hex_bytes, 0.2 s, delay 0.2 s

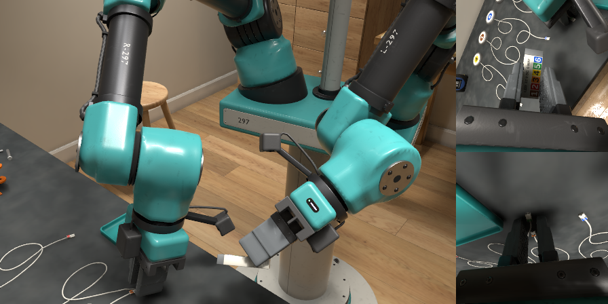R -116 493 456, -22 97 -13, 52 0 -85, 16. L 36 405 426, -81 50 -30, 15 68 72, 24. Camera 1330, 0 52 85, 100 0 0

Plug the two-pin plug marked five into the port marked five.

800800800800800800FFF800800800800800800FFF
